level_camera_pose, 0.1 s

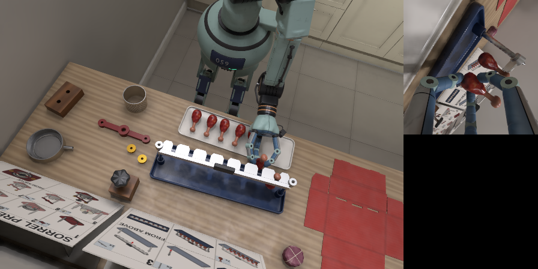R 252 829 330, -16 33 -93, 3 -94 -34, 29, tips 0 -23 144, 19 11 144, -19 11 144. Base. Camera 910, 8 89 45, 100 -9 0
R563707333484533407503406466029t500500500i500500500m500500500 B500500500

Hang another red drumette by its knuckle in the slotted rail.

R562707331484525404505404474014t500529483i466481474m534480474
